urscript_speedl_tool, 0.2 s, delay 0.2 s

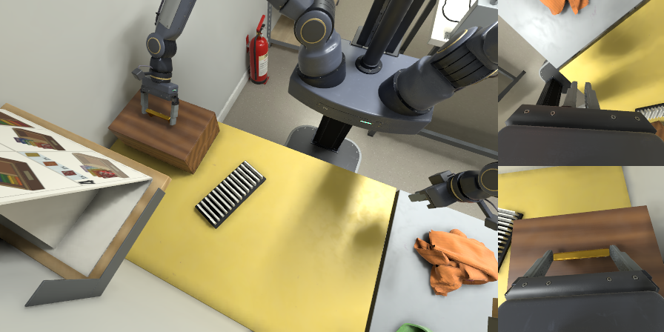R -343 655 501, -27 79 -56, -90 0 43, 110. L 447 649 197, -14 98 16, -92 -6 -39, 14. Base. Camera 801, -4 91 42, 100 4 0

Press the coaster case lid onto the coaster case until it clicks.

speedl(in_tool([0.007, -0.023, -0.109, 0.01, 0.04, -0.05]), a=5) # right
rq_move(0) # right
speedl(in_tool([0.000, 0.000, 0.000, 0.00, 0.00, 0.00]), a=5) # left
rq_move(223) # left
set_base([0.000, 0.000, 0.00])
